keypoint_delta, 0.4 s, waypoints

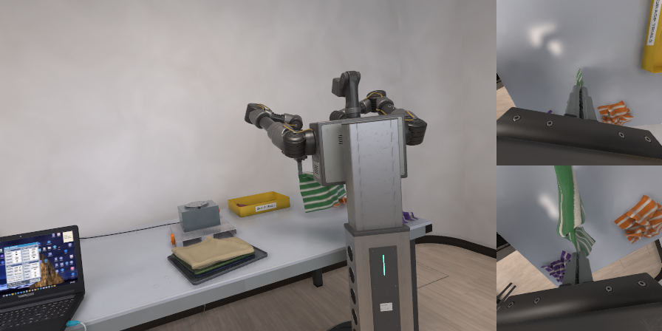R 496 267 1634, 0 100 0, 1 0 100, 2. L 271 266 1637, 0 100 -1, 1 1 100, 3. Base. Camera 545, -1 12 99, 99 11 0

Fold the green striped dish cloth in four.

R479511467499500504499500495 L469512466499500504499500495 B500500500
